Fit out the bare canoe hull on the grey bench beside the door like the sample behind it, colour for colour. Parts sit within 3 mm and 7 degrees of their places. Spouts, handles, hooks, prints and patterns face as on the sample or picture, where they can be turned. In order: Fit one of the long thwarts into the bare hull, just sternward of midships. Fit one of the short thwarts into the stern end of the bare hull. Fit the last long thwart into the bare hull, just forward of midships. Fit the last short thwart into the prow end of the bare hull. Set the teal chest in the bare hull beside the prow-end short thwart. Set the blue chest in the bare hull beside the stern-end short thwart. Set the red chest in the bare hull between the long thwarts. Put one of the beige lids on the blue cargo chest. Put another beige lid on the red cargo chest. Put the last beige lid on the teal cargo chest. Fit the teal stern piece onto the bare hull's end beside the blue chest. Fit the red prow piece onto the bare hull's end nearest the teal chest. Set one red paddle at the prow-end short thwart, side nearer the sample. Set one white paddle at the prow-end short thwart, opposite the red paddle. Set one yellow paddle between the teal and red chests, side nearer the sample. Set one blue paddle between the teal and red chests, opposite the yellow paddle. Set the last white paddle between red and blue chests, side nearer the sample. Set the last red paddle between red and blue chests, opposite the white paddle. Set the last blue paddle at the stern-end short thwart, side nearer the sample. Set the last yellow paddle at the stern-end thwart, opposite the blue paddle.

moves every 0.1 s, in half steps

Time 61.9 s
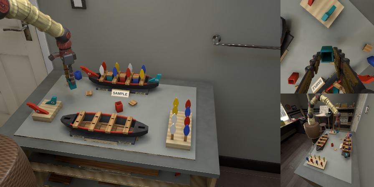C537 R401700551499600501452499588036e369568472

R547490398498534500500
R549492398498534500500
R549494398498532498500
R547496398498532498500
R545498400498532500500
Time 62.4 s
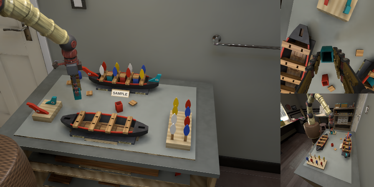C537 R413699527500600501479499598036e374560457

R545502400498532500500
R547506398498532500500
R547508400498532498500
R541518411498530498500
R534528427498526498500
